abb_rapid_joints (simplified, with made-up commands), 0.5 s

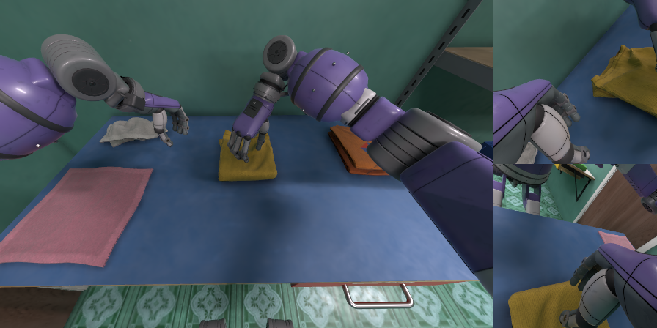R joints 110 18 -65 70 107 -100 -83, 518 -15 866, 2 0 -100, -73 69 -2, 40, tips 15 19 124, 21 74 125, 4 74 125, -13 74 122. L joints 105 58 -61 112 69 -72 28, 554 192 893, -2 0 -100, -92 40 2, 40, tips 15 -20 124, 21 -74 126, 4 -74 126, -13 -74 122. Torso joints 302. Base. Head 0 49. Camera 197 0 1181, 66 0 -75, 0 -100 0
T_ROB_R: MoveAbsJ [110.1,17.9,-65.2,69.9,106.5,-100.1,-82.5], v10, fine, tool0;
T_ROB_R: g_MoveTo 39.8;
T_ROB_R: Set_thumb [15.1,19.2,124.1];
T_ROB_R: Set_index [21.0,74.1,125.2];
T_ROB_R: Set_middle [3.9,74.0,124.8];
T_ROB_R: Set_ring [-12.9,74.4,121.7];
T_ROB_L: MoveAbsJ [104.7,58.1,-61.2,111.9,68.6,-72.4,27.8], v10, fine, tool0;
T_ROB_L: g_MoveTo 39.5;
T_ROB_L: Set_thumb [15.0,-19.5,124.5];
T_ROB_L: Set_index [21.2,-74.0,125.5];
T_ROB_L: Set_middle [3.7,-74.0,125.7];
T_ROB_L: Set_ring [-12.8,-74.4,121.8];
Set_torso [302.1];
Set_base [0.0,0.0,0.0];
Set_head [-0.1,48.6];

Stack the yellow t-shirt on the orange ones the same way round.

T_ROB_R: MoveAbsJ [113.6,13.7,-73.2,67.3,109.3,-105.5,-98.9], v80, fine, tool0;
T_ROB_R: g_MoveTo 40.1;
T_ROB_R: Set_thumb [15.2,19.4,124.1];
T_ROB_R: Set_index [20.9,73.8,125.1];
T_ROB_R: Set_middle [4.0,74.1,124.8];
T_ROB_L: MoveAbsJ [102.5,65.6,-59.7,119.0,69.6,-70.8,29.4], v80, fine, tool0;
T_ROB_L: g_MoveTo 39.8;
T_ROB_L: Set_thumb [15.0,-19.8,124.5];
T_ROB_L: Set_index [21.2,-73.6,125.5];
T_ROB_L: Set_middle [3.7,-73.8,125.6];
T_ROB_L: Set_ring [-12.8,-73.8,121.7];
Set_base [-0.1,0.0,0.0];
